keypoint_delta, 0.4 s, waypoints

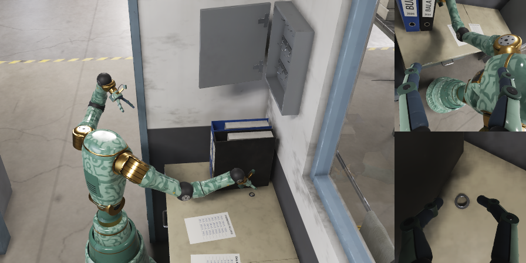R 284 1451 1451, 50 77 40, 63 -1 -77, 38, tips 0 -25 96, 0 24 97. L -304 1092 1580, 65 58 -50, -34 -37 -86, 83, tips 0 50 96, 0 -49 97. Camera 1519, 1 61 79, 100 -1 0

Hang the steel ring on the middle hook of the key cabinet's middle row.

R502562501501498504505499495t500500500i500500500 L499500500
